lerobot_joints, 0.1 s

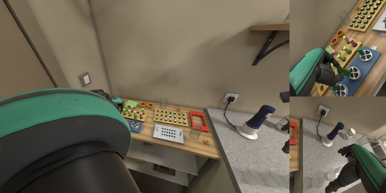R joints 83 36 -75 96 -126 81 -122, 562 -93 300, 0 0 -100, 100 0 0, 96, tips 15 -12 123, 21 106 124, 4 106 125, -13 107 122, -28 104 102. L joints -26 19 62 119 52 -83 -24, 232 560 145, 0 1 -100, -97 -23 0, 6, tips 15 -30 125, 16 -59 126, 7 -44 67, -10 -41 59, -22 -41 54. Torso joints 414. Base. Head 51 34. Camera 59 68 612, 52 64 -57, 78 -63 -1
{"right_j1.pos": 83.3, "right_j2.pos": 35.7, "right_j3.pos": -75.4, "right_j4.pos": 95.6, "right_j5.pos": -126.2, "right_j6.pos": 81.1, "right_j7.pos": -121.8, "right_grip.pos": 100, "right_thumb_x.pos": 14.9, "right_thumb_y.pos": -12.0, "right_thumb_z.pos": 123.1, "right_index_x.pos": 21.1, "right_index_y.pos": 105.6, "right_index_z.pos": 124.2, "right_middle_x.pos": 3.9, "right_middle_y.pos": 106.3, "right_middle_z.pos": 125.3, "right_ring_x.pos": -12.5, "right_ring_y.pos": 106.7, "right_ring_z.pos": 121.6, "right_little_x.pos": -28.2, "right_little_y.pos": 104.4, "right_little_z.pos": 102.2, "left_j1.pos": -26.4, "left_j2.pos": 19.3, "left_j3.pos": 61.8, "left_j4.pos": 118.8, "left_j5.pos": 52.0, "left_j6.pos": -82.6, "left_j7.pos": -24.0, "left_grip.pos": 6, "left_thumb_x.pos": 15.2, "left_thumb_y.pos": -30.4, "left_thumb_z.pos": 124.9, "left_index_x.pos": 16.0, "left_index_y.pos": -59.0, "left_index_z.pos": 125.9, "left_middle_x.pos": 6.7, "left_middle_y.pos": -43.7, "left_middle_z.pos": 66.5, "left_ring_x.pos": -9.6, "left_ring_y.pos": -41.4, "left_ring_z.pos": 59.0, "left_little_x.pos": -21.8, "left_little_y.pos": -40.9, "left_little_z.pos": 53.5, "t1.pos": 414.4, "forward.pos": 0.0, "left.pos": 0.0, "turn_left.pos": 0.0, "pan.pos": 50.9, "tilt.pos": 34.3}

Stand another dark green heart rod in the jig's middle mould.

{"right_j1.pos": 83.3, "right_j2.pos": 35.6, "right_j3.pos": -75.4, "right_j4.pos": 95.6, "right_j5.pos": -126.2, "right_j6.pos": 81.1, "right_j7.pos": -121.8, "right_grip.pos": 100, "right_thumb_x.pos": 14.9, "right_thumb_y.pos": -12.0, "right_thumb_z.pos": 123.1, "right_index_x.pos": 21.1, "right_index_y.pos": 105.6, "right_index_z.pos": 124.3, "right_middle_x.pos": 3.9, "right_middle_y.pos": 106.3, "right_middle_z.pos": 125.3, "right_ring_x.pos": -12.6, "right_ring_y.pos": 106.7, "right_ring_z.pos": 121.6, "right_little_x.pos": -28.2, "right_little_y.pos": 104.3, "right_little_z.pos": 102.2, "left_j1.pos": -28.1, "left_j2.pos": 21.6, "left_j3.pos": 60.6, "left_j4.pos": 111.9, "left_j5.pos": 62.7, "left_j6.pos": -82.8, "left_j7.pos": -41.1, "left_grip.pos": 0, "left_thumb_x.pos": 16.1, "left_thumb_y.pos": -38.0, "left_thumb_z.pos": 122.9, "left_index_x.pos": 17.0, "left_index_y.pos": -51.6, "left_index_z.pos": 123.8, "left_middle_x.pos": 6.7, "left_middle_y.pos": -43.6, "left_middle_z.pos": 67.1, "left_ring_x.pos": -10.1, "left_ring_y.pos": -41.4, "left_ring_z.pos": 59.5, "left_little_x.pos": -21.1, "left_little_y.pos": -40.4, "left_little_z.pos": 54.3, "t1.pos": 414.4, "forward.pos": 0.0, "left.pos": 0.0, "turn_left.pos": 0.0, "pan.pos": 50.8, "tilt.pos": 34.4}
